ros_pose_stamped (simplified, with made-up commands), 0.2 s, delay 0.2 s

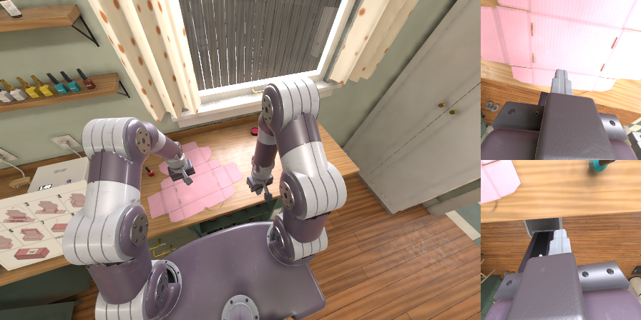R 297 -196 119, -1 -1 -100, 12 -99 1, 0. L 442 94 118, 0 -1 -100, 12 -99 1, 0. Base. Camera 12 -22 813, 55 -18 -81, -31 -95 0
right_pose: {position: {x: 0.2972, y: -0.1961, z: 0.1192}, orientation: {x: 0.998, y: 0.061, z: -0.004, w: 0.004}}
right_gripper: {position: 0.0000}
left_pose: {position: {x: 0.4422, y: 0.0940, z: 0.1180}, orientation: {x: 0.998, y: 0.062, z: -0.002, w: 0.004}}
left_gripper: {position: 0.0000}
base: {forward: 0.0000, left: 0.0000, turn_left: 0.000}

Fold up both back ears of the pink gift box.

right_pose: {position: {x: 0.3724, y: -0.1520, z: 0.1025}, orientation: {x: 0.997, y: 0.075, z: -0.003, w: 0.001}}
left_pose: {position: {x: 0.4683, y: 0.1573, z: 0.0992}, orientation: {x: 0.997, y: 0.077, z: 0.002, w: 0.001}}
left_gripper: {position: 0.0004}
